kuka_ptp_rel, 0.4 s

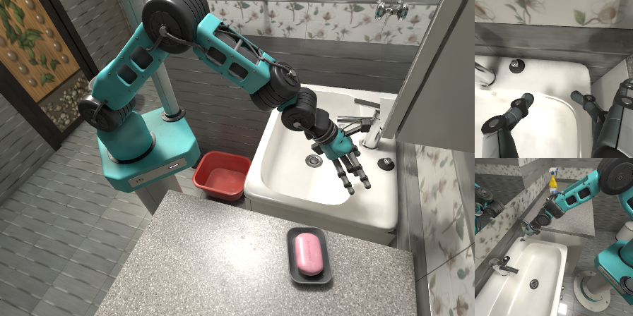R joints -47 45 90 -4 1 85, 478 524 974, 42 56 -72, 80 -59 1, 47, tips 0 -34 122, 19 83 111, 0 28 123, -19 86 109. Camera 747 113 1518, -61 21 -76, 43 90 -10

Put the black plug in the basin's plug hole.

PTP_REL {A1 -9.75, A2 7.31, A3 -9.57, A4 8.34, A5 -0.36, A6 7.78}
GRIP(41.8)
SET_thumb({thumb_x 0.0, thumb_y -1.6, thumb_z -0.3})
SET_index({index_x 0.0, index_y 0.3, index_z -0.5})
SET_middle({middle_x 0.0, middle_y -3.4, middle_z -0.1})
SET_ring({ring_x 0.0, ring_y 0.7, ring_z 0.2})
